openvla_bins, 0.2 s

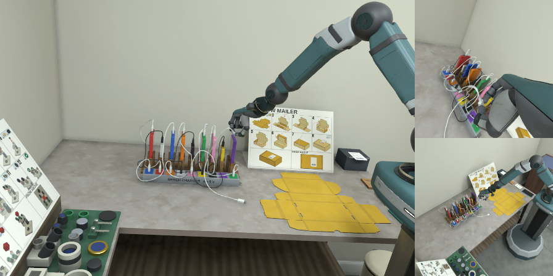R 103 -9 1298, -30 91 29, -48 -41 77, 3, tips 18 33 107, 18 57 108, 7 45 63. Base. Camera 707, 10 -93 -37

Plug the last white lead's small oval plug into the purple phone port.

128 128 128 128 128 128 0 128 128 128 128 128 128 128 128 128 128 128 128
